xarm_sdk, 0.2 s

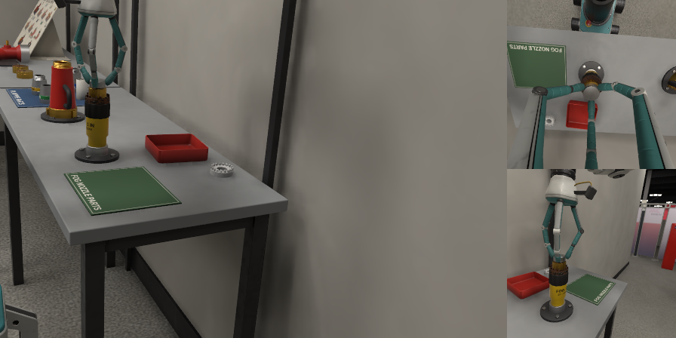R 369 9 945, 0 0 -100, 36 93 0, 32, tips 0 -22 199, 18 11 199, -20 11 199. Base. Camera 131 -1207 1189, 46 83 -33, 89 -45 10
arm.set_servo_cartesian([369.3, 9.0, 944.6, 179.8, -0.1, 158.6])
arm.set_gripper_position(153)
arm.move_thumb(0.0, -22.3, 198.9)
arm.move_index(18.1, 10.8, 199.4)
arm.move_middle(-20.2, 11.3, 199.1)
base.move(0.0, 0.0, 0.0)

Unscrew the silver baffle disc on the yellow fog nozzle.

arm.set_servo_cartesian([370.2, 8.8, 944.7, 180.2, 0.1, 146.1])
arm.set_gripper_position(170)
arm.move_thumb(0.0, -24.3, 198.9)
arm.move_index(20.1, 11.8, 199.4)
arm.move_middle(-22.2, 13.3, 199.1)
base.move(-0.1, -0.1, 0.0)
